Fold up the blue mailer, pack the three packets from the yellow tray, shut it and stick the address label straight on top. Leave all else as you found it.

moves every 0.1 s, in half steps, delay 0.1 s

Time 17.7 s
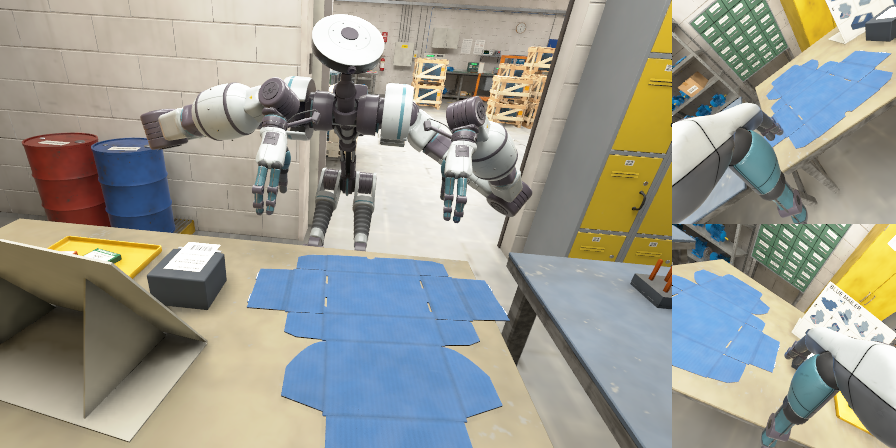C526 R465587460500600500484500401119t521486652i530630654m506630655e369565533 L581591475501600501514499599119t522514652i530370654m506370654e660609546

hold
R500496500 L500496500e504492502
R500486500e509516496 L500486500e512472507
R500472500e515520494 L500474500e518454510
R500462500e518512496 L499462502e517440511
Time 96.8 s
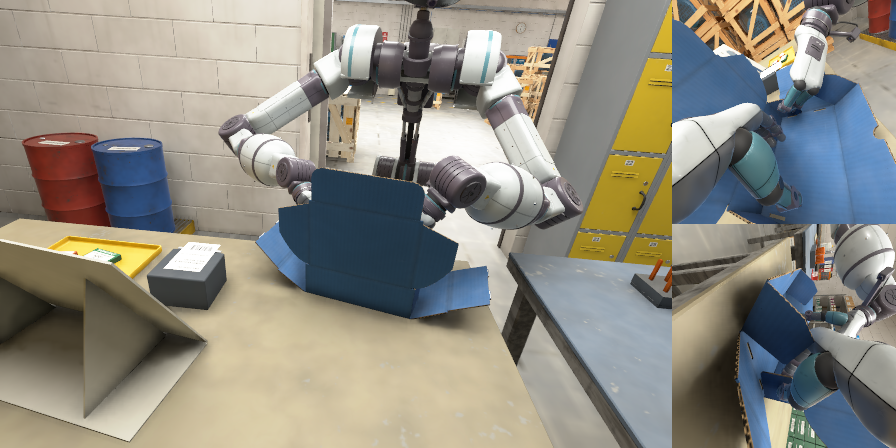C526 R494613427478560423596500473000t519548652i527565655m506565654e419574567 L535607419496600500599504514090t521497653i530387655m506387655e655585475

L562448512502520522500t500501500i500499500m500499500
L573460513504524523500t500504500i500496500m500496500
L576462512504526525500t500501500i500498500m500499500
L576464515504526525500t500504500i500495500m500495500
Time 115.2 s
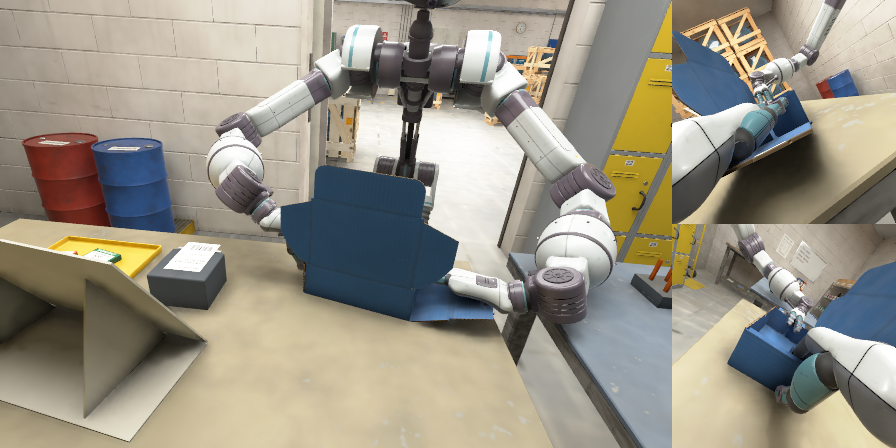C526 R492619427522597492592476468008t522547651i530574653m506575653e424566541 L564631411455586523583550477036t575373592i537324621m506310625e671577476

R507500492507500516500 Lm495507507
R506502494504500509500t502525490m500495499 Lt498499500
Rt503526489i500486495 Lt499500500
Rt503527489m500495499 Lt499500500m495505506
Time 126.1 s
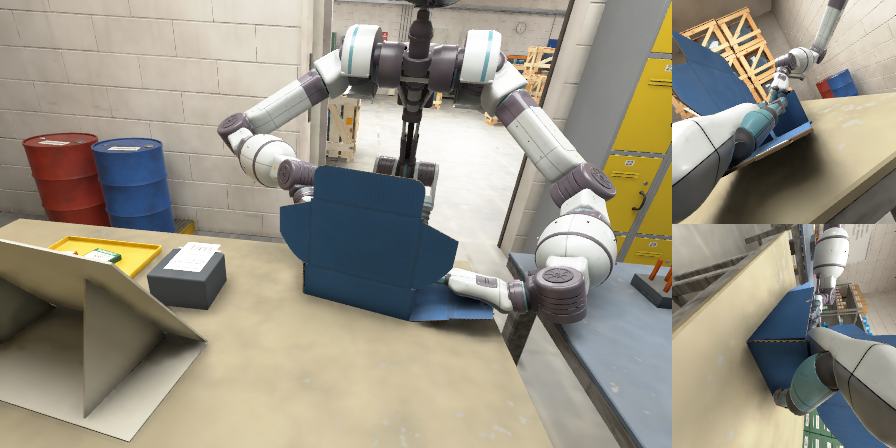C526 R493617426476568431594500467014t522540653i530574654m506574654e419572563 L564631411455586523583550476035t572372592i538324620m506309625e671577476

R492504477 Lm496508508
R497504485t500501500 Lm496507507
R498504492 Lm496505506
Rt500502500
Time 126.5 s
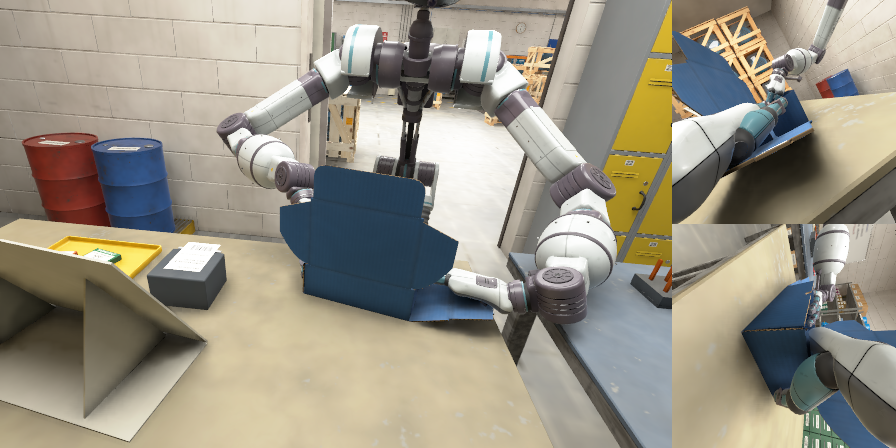C526 R492617423476568431594500467014t521540653i530574655m506574654e419572561 L564631411455586523583550477034t572372592i537322618m506313628e671577476

Rt500501500i500498500m500499500 Li503505506m496504505
Ri500495500m500496500
Ri500495500
Ri500495500m500496500 Li503505505m496506506
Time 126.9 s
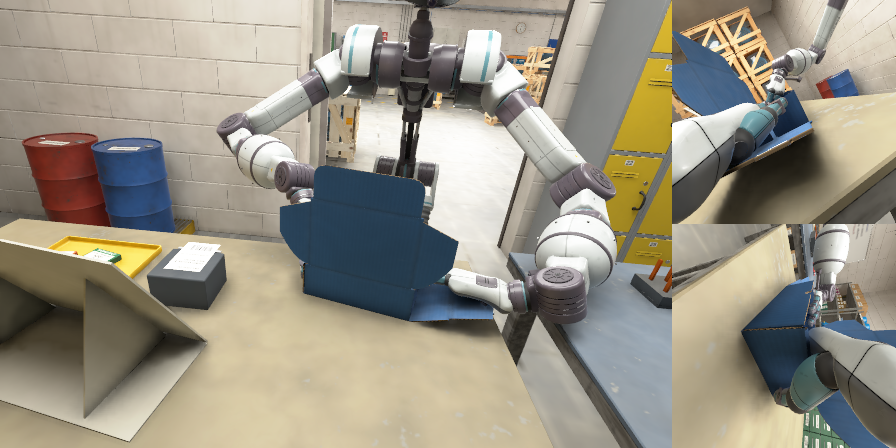C526 R492617423476568431594500467009t522541654i530570655m506571654e419572561 L564631411455586523583550477036t572372592i537322618m506311626e671577476

Ri500495500m500496500
Ri500499500m500495500 Li503505505m496505505
Rt500505499i500498499m500500499 Lm496505506
Rt501511497i500495498m500500499 Li504505505m496504505
Rt501516495i499491496m500498498 Lm496505506
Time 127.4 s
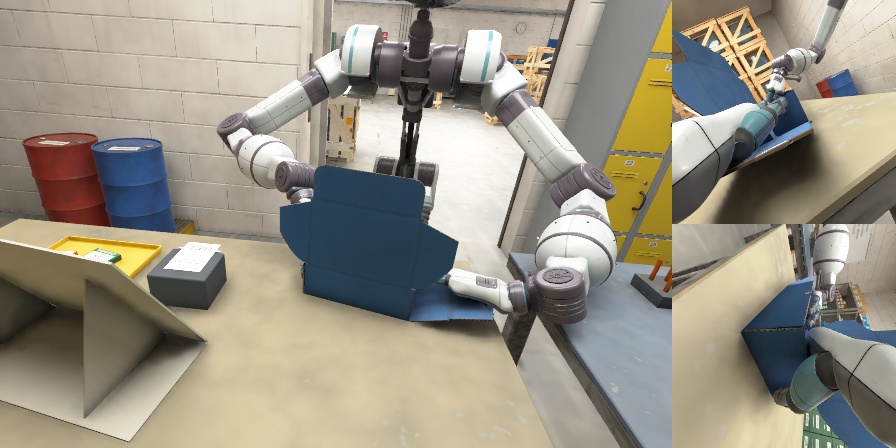C526 R492617423476568431594500467007t521541654i530568655m506569654e419572561 L565631411455586523583550477035t572372592i537323620m506311626e671577476

Rm500496498 Li504505505m496505506
Ri499490497m500495498 Li503505505
R501504498497498501500 Li503505505m496506507
R501506498492498502500 Li503504505
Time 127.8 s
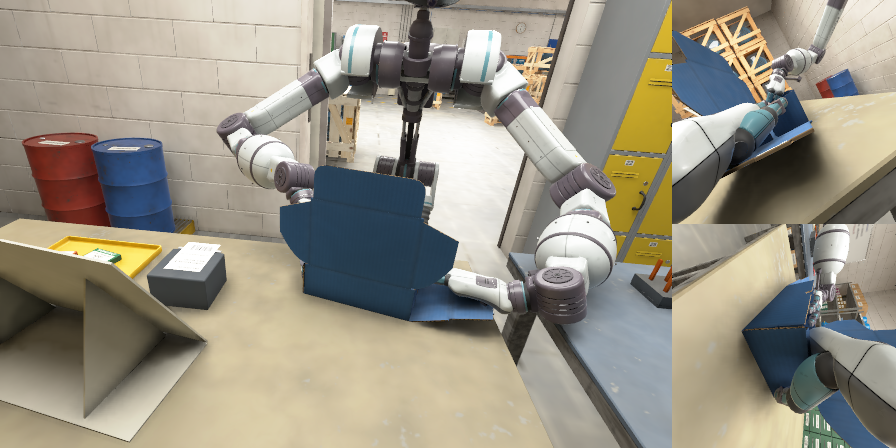C526 R492618423476567430595500467005t521543653i529567655m506568654e419572561 L564631411455586523583550477034t572372592i538326622m506309624e671577476

R501508498489500503500t502514496m500496498 Lm496507508
R501508498488500505500
R501508498488500505500 Li503502503
R500510500488500505500 Lm496507507
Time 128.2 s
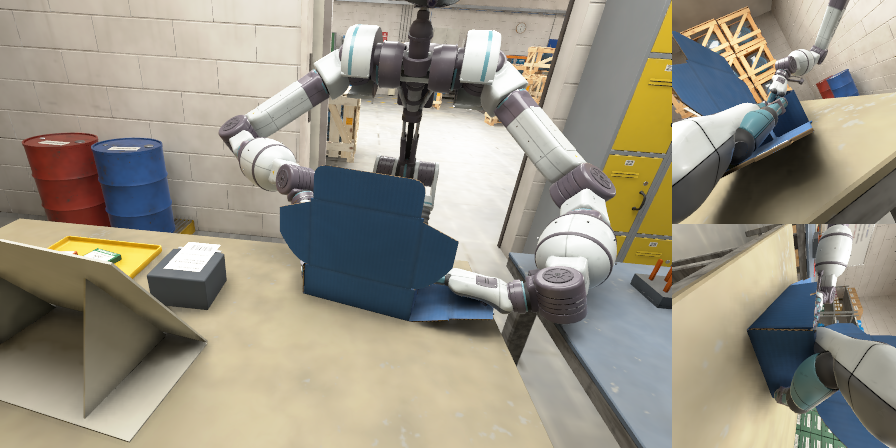C526 R492618423475561425595500468005t522542653i529567655m505568654e420574564 L564631411455586523583550477035t572372592i538323620m506310626e670577476

R500512500488500505500 Li503502503
R500514500485500506500
R500516500482500508500 Li503505506m496505506
R500518500479500509500 Lm496504505
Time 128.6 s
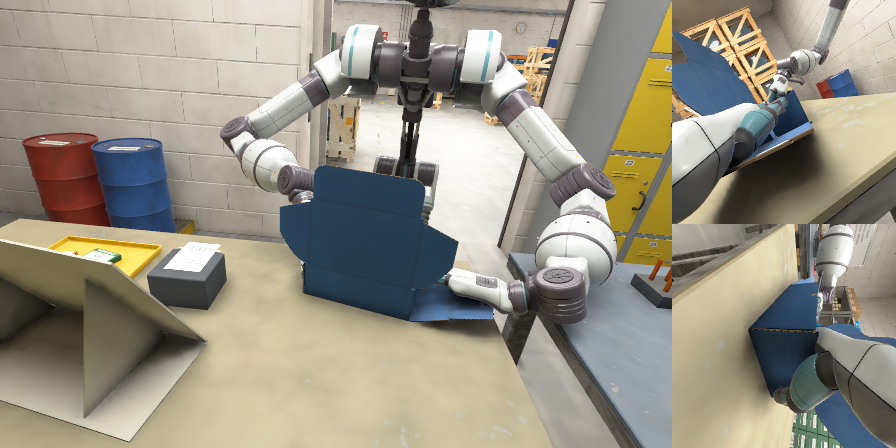C526 R492617423474560424594500467005t523542653i529567655m505568654e421576565 L565631411455586523583550477036t572372592i538320616m506312627e670577476

Li503507508
R499520502 Lm496505506
Lm496505506
Li504504505
Rt500518494i500489495 Li504505505
